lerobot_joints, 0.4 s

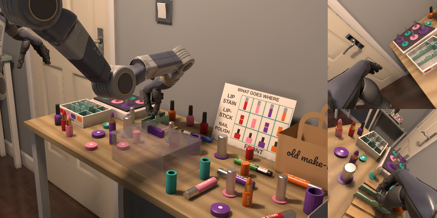R joints 1 49 -9 41 44 -85 -86, 582 -72 63, 1 1 -100, 1 100 1, 0, tips 15 37 125, 24 52 126, 6 53 126, -10 40 66, -21 39 59. L joints 28 17 18 119 22 -107 -35, 382 378 192, 0 0 -100, -100 0 0, 96, tips 15 12 123, 21 -106 124, 4 -106 125, -13 -107 122, -28 -104 102. Torso joints 648. Base. Camera -341 -1016 539, 68 65 -33, 70 -72 2
{"right_j1.pos": 0.8, "right_j2.pos": 48.9, "right_j3.pos": -9.2, "right_j4.pos": 40.6, "right_j5.pos": 44.1, "right_j6.pos": -85.5, "right_j7.pos": -86.3, "right_grip.pos": 0, "right_thumb_x.pos": 14.7, "right_thumb_y.pos": 37.1, "right_thumb_z.pos": 124.7, "right_index_x.pos": 24.3, "right_index_y.pos": 52.3, "right_index_z.pos": 126.0, "right_middle_x.pos": 6.1, "right_middle_y.pos": 52.5, "right_middle_z.pos": 125.9, "right_ring_x.pos": -10.0, "right_ring_y.pos": 40.0, "right_ring_z.pos": 65.8, "right_little_x.pos": -21.2, "right_little_y.pos": 38.9, "right_little_z.pos": 59.3, "left_j1.pos": 28.3, "left_j2.pos": 16.5, "left_j3.pos": 18.2, "left_j4.pos": 119.1, "left_j5.pos": 22.0, "left_j6.pos": -106.8, "left_j7.pos": -35.3, "left_grip.pos": 100, "left_thumb_x.pos": 15.0, "left_thumb_y.pos": 12.0, "left_thumb_z.pos": 123.1, "left_index_x.pos": 21.1, "left_index_y.pos": -105.7, "left_index_z.pos": 124.2, "left_middle_x.pos": 4.0, "left_middle_y.pos": -106.2, "left_middle_z.pos": 125.3, "left_ring_x.pos": -12.6, "left_ring_y.pos": -106.9, "left_ring_z.pos": 121.5, "left_little_x.pos": -28.1, "left_little_y.pos": -104.4, "left_little_z.pos": 102.2, "t1.pos": 647.8, "forward.pos": 0.0, "left.pos": 0.0, "turn_left.pos": 0.0}

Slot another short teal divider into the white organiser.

{"right_j1.pos": 1.2, "right_j2.pos": 50.0, "right_j3.pos": -9.1, "right_j4.pos": 46.2, "right_j5.pos": 44.0, "right_j6.pos": -90.7, "right_j7.pos": -82.1, "right_grip.pos": 0, "right_thumb_x.pos": 16.8, "right_thumb_y.pos": 55.3, "right_thumb_z.pos": 117.7, "right_index_x.pos": 21.5, "right_index_y.pos": 44.8, "right_index_z.pos": 121.4, "right_middle_x.pos": 5.2, "right_middle_y.pos": 46.1, "right_middle_z.pos": 121.2, "right_ring_x.pos": -10.0, "right_ring_y.pos": 40.5, "right_ring_z.pos": 61.1, "right_little_x.pos": -20.2, "right_little_y.pos": 38.9, "right_little_z.pos": 56.3, "left_j1.pos": 28.3, "left_j2.pos": 16.5, "left_j3.pos": 18.2, "left_j4.pos": 119.1, "left_j5.pos": 22.0, "left_j6.pos": -106.8, "left_j7.pos": -35.3, "left_grip.pos": 100, "left_thumb_x.pos": 15.0, "left_thumb_y.pos": 12.0, "left_thumb_z.pos": 123.1, "left_index_x.pos": 21.1, "left_index_y.pos": -105.7, "left_index_z.pos": 124.2, "left_middle_x.pos": 4.0, "left_middle_y.pos": -106.2, "left_middle_z.pos": 125.3, "left_ring_x.pos": -12.6, "left_ring_y.pos": -106.9, "left_ring_z.pos": 121.5, "left_little_x.pos": -28.2, "left_little_y.pos": -104.4, "left_little_z.pos": 102.2, "t1.pos": 647.8, "forward.pos": 0.0, "left.pos": 0.0, "turn_left.pos": 0.0}
